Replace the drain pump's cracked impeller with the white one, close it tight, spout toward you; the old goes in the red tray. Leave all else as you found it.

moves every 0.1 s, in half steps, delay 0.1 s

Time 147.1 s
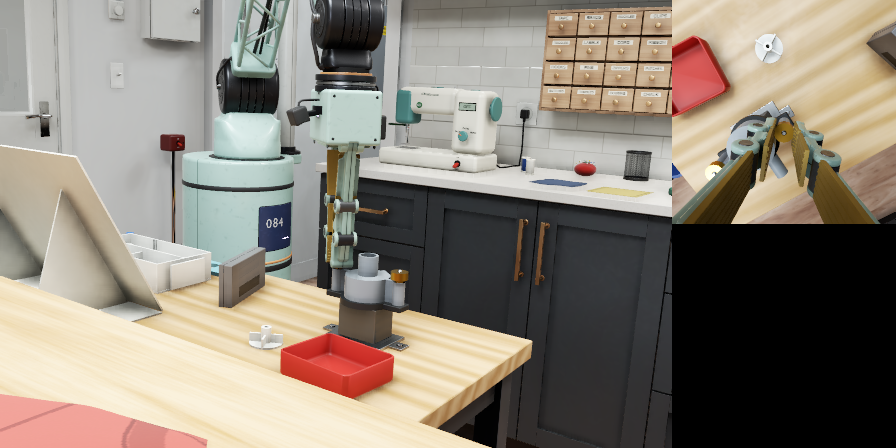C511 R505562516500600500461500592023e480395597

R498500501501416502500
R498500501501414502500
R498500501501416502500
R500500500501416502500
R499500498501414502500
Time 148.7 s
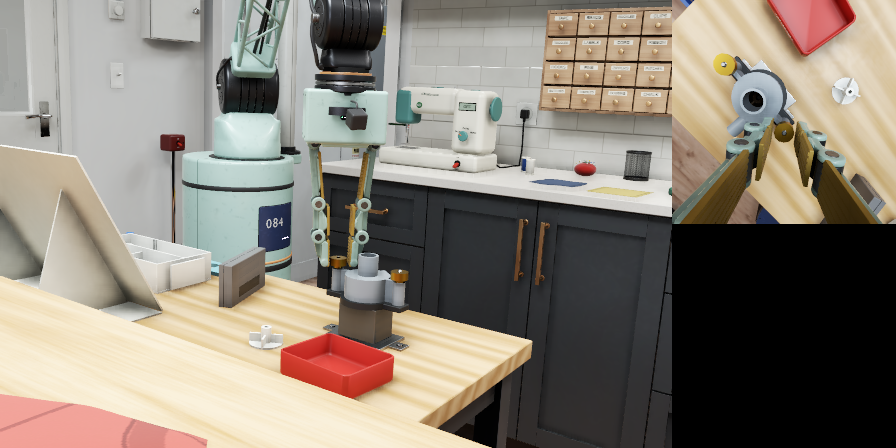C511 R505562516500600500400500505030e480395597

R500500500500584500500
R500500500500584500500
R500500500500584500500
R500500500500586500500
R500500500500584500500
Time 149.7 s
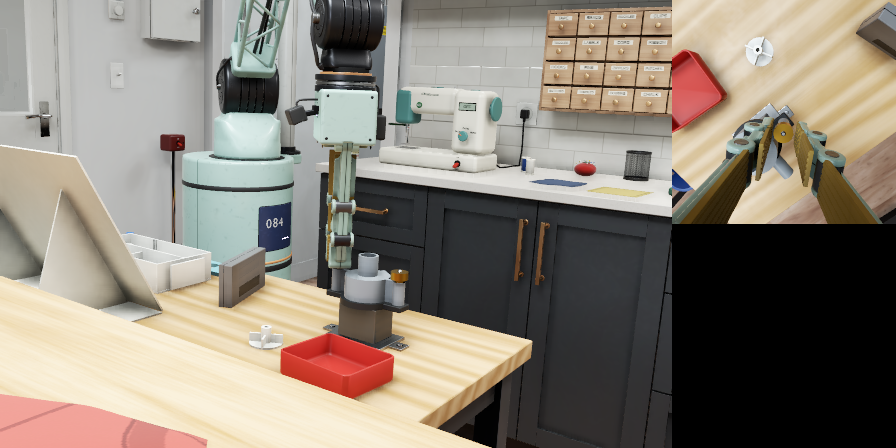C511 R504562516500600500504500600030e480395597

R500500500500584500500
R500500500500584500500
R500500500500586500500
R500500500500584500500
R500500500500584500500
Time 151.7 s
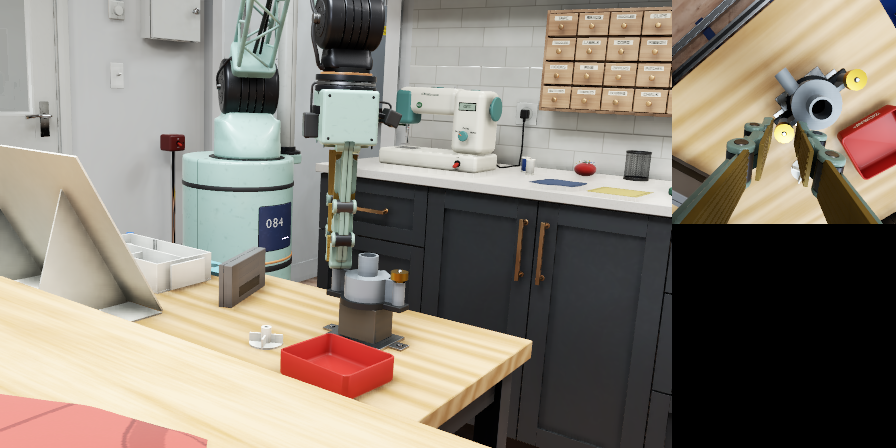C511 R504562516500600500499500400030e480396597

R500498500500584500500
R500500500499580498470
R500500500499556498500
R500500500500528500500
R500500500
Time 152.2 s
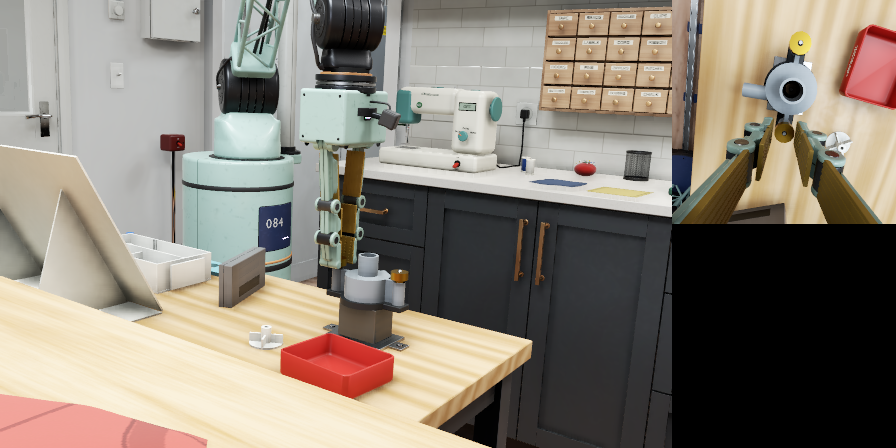C511 R504562516500600500439500421024e480395597

hold
hold
R500500500500500500500
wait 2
R500500500500466500500
R500500500500430500500
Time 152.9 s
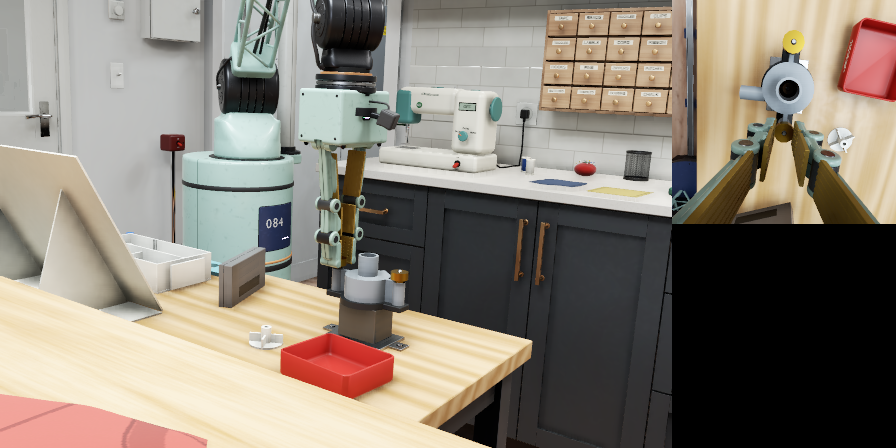C511 R504562516500600500439500421023e480395597

R500500500500414500500
R500500500500416500500
R500500500500416500500
R500500500500416500500
R501500502501416502500
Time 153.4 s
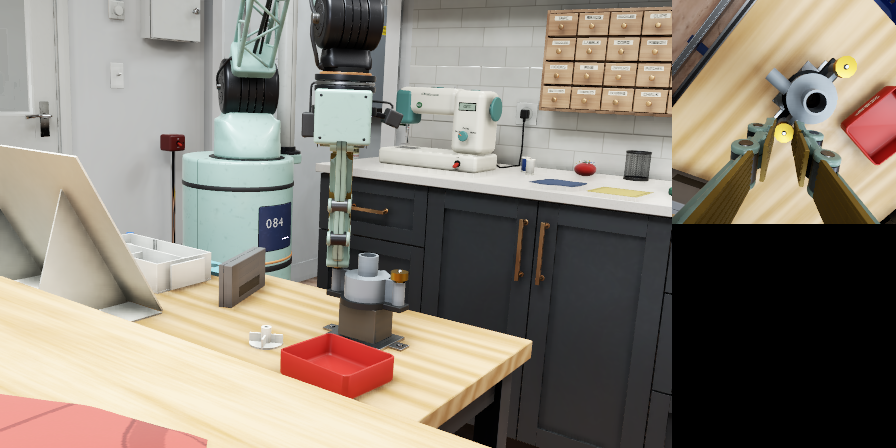C511 R504562516500600500512500401023e479395597

R501500502501416502500
R501500502501416502500
R501500502500416500500
R501500502500414500500
R501500502501414502500
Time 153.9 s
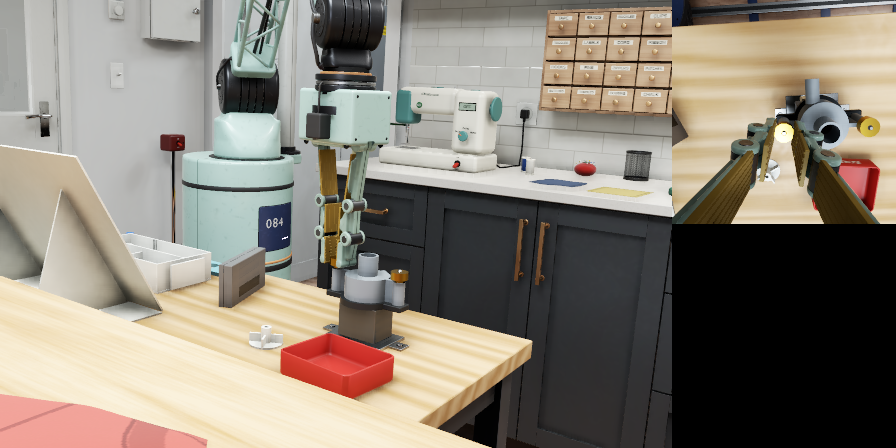C511 R504562516500600500578500437023e480395597

R501500502501416502500
R499500503501416502500
R499500503501416502500
R499500503501416502500
R499500503501416502500
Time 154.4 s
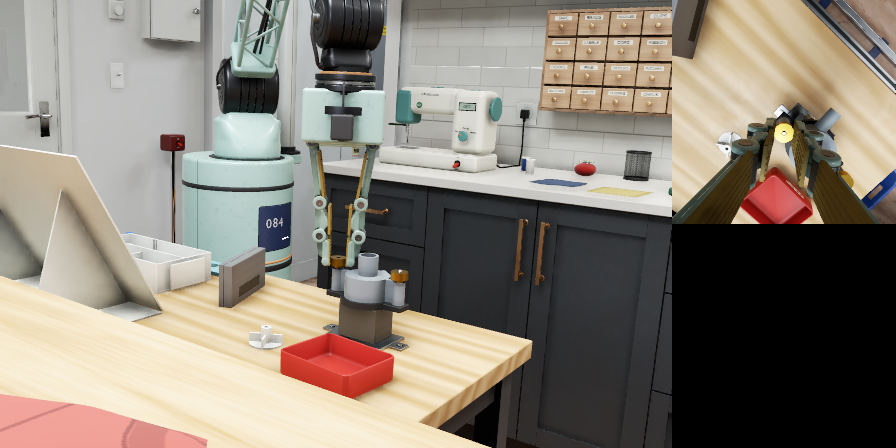C511 R505562516500600500600500510023e479395597

R499500503501414502500
R499500503501416502500
R499500503501416502500
R499500503501416502500
R498500501499416503500
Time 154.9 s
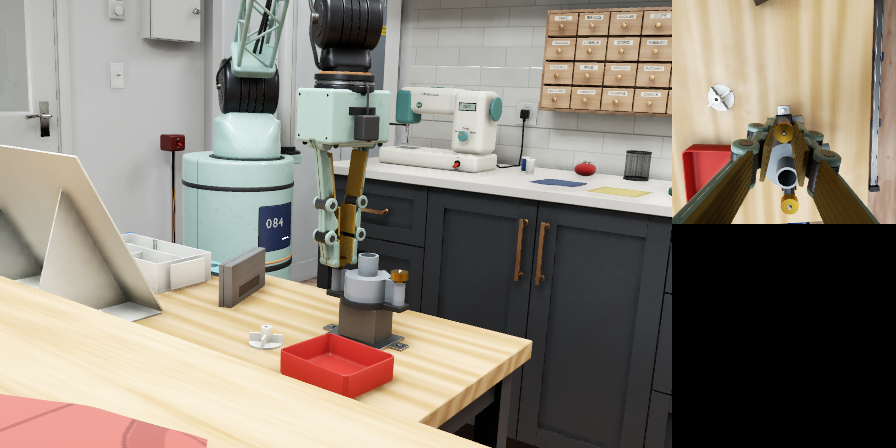C511 R505562516501600500564500577023e479395597

R498500501499414503500
R498500501499414503500
R498500501501416502500
R498500501501416502500
R498500501498416501500
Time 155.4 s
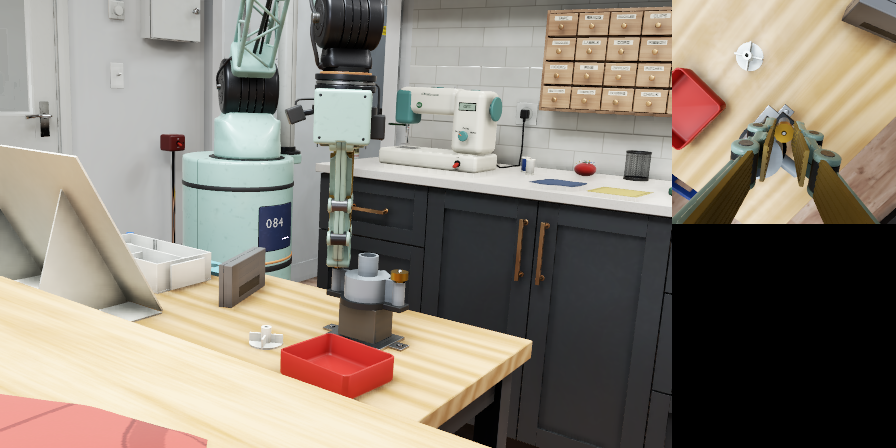C511 R505562516500600500491500600023e480395597

R498500501498414501500
R498500501501416502500
R498500501501416502500
R498500501501416502500
R498500501501414502500
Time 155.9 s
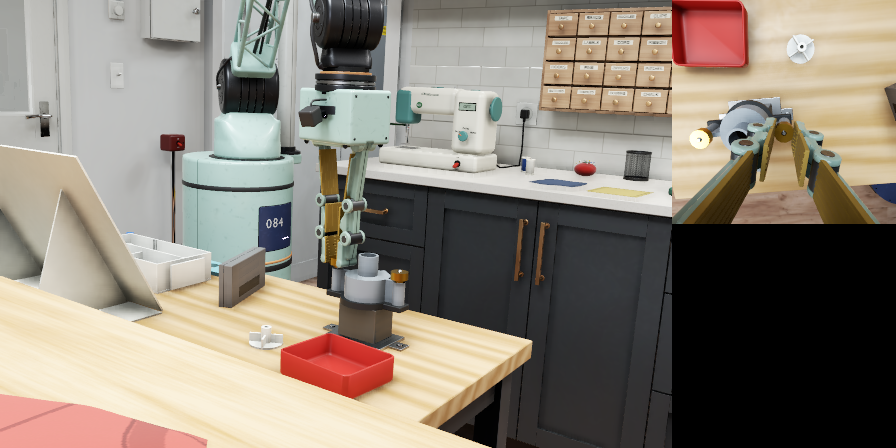C511 R505562516500600500424500565023e479395597

R500500500499414503500
R500500500498416501500
R500500500501420502510
R500500500501446502507
R500500500500472500500
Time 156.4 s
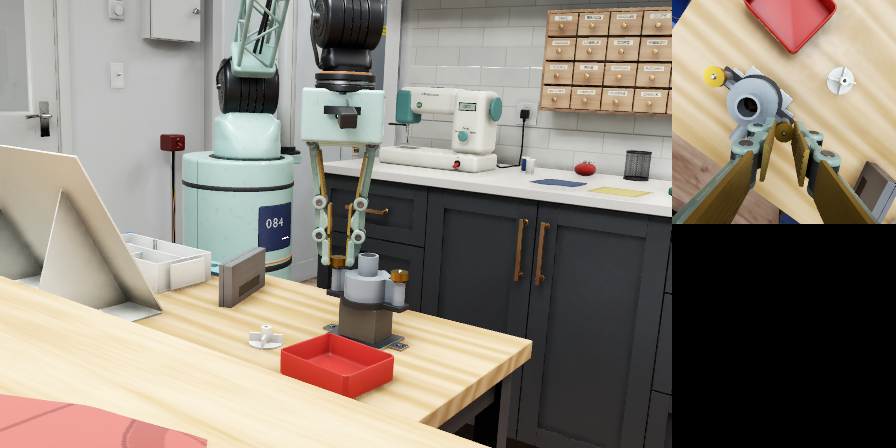C511 R504562516500600500400500496031e480395597

hold
hold
hold
hold
hold
hold
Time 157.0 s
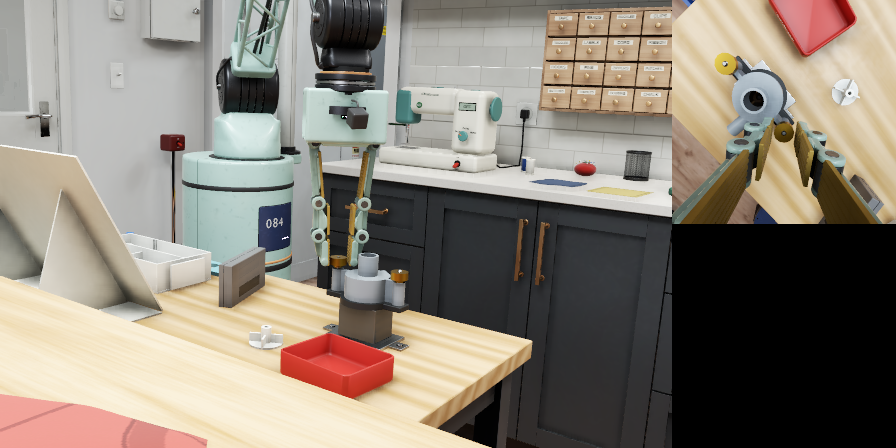C511 R505562516500600500401500489030e480395597

R500500500500534500500
R500500500500568500500
R500500500500584500500
R500500500500586500500
R500500500500586500500
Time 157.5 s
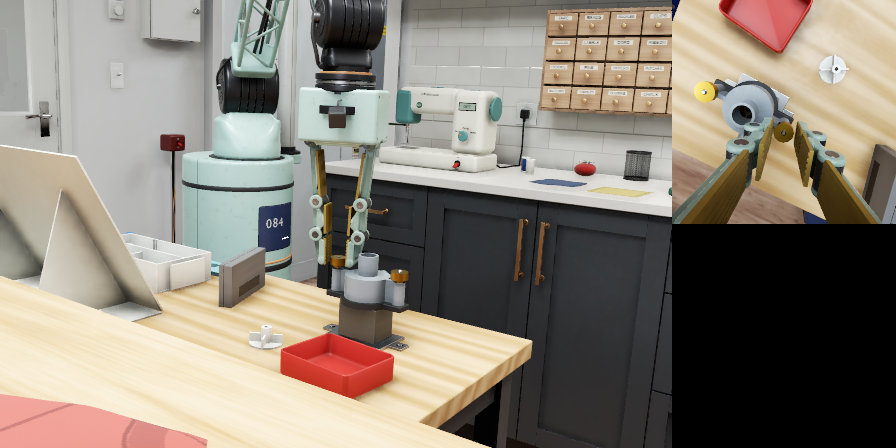C511 R505562516500600500410500543030e480395597

R500500500500584500500
R500500500500584500500
R500500500500586500500
R500500500500584500500
R500500500500584500500
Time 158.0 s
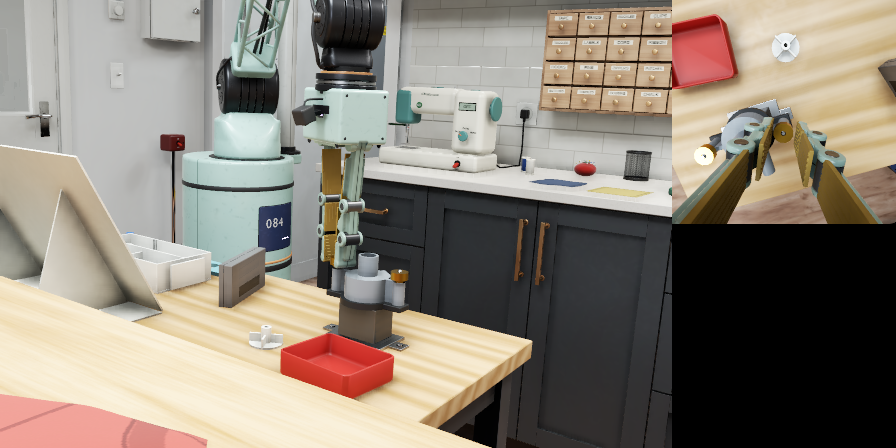C511 R504562516500600500466500594030e480395597

R500500500499584498500
R500500500499584498500
R500500500500584500500
R500500500500584500500
R500500500500586500500
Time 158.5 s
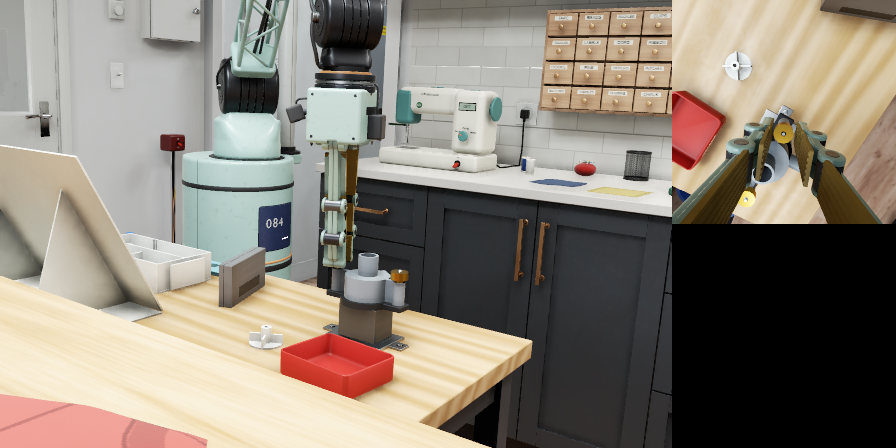C511 R505562516500600500542500591030e480395597

R500500500500584500500
R500500500500584500500
R500500500500584500500
R500500500500584500500
R500500500500584500500
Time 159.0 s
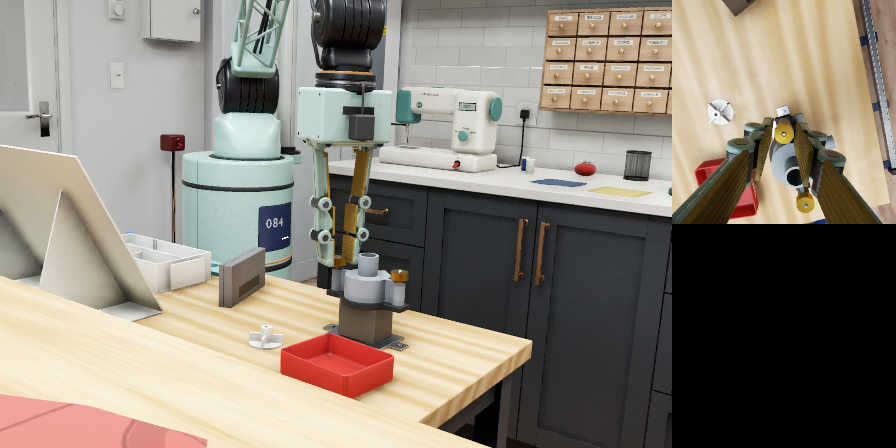C511 R504562516500600500594500535030e480395597

R500500500500586500500
R500500500499586498500
R500502500499584498500
R500500500500584500500
R500500500500584500500
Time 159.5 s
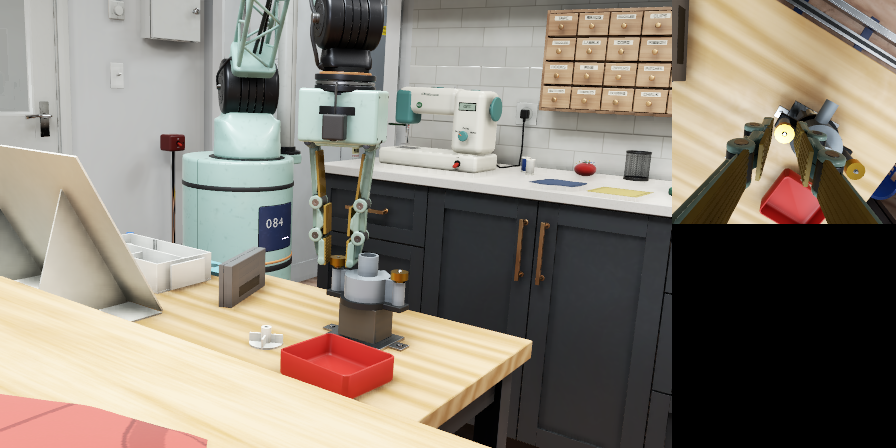C511 R504562516500600500591500459030e480395597

R500500500500584500500
R500500500500584500500
R500500500500584500500
R500500500500584500500
R500500500499586498500
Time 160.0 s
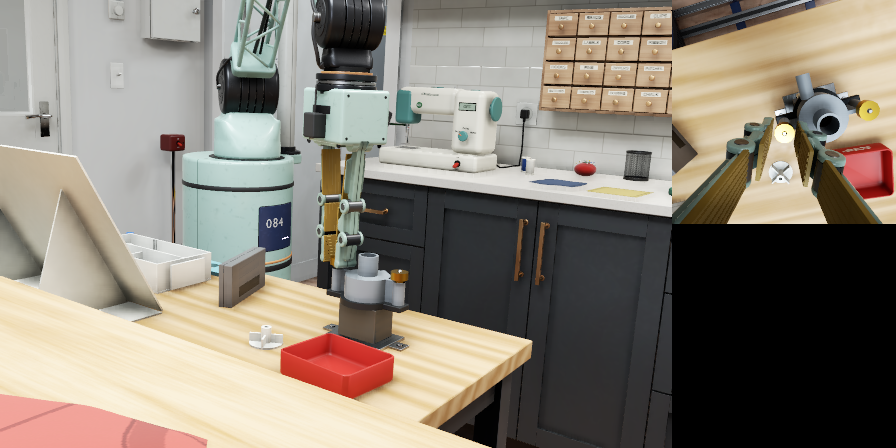C511 R504562516499600500536500407030e480396597

R500500500499584498500
R500500500500584500500
R500500500500584500500
R500500500500584500500
R500500500500580500470
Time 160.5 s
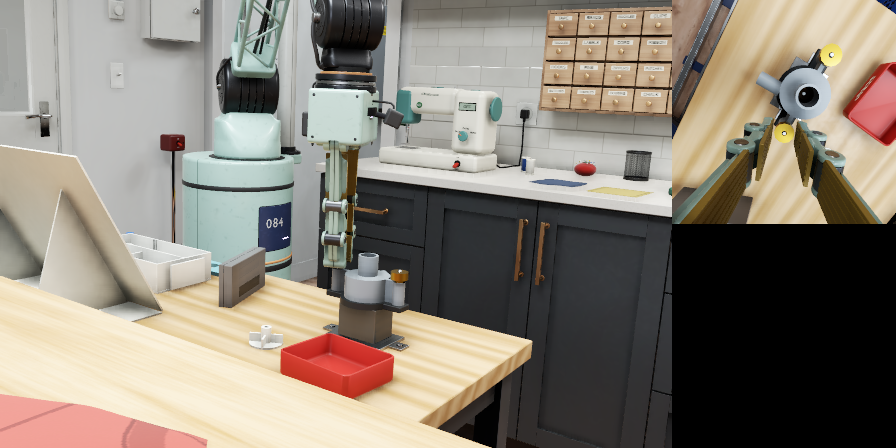C511 R504562516500600500468500405030e480395597

R502500499500556500500
R500500500500528500500
hold
hold
hold
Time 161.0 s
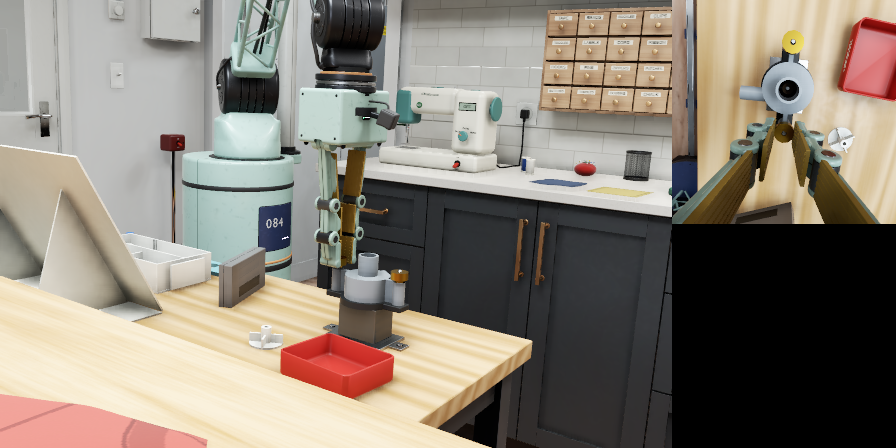C511 R504562516500600500437500422024e480396597

hold
hold
R500500500500466500500
R500500500500432500500
R500500500500416500500
R500500500500414500500
